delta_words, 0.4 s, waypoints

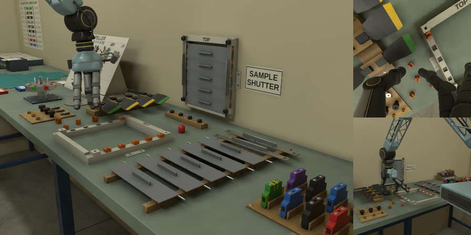R -290 300 1189, 9 99 -6, 7 -6 -100, 30, tips 0 -28 176, 30 124 157, 0 25 178, -30 125 157. Camera 1225, 0 29 96, 100 0 0

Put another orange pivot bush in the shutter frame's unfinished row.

R down 18 tipaway 0 open 1t500501500i500500500m500499500
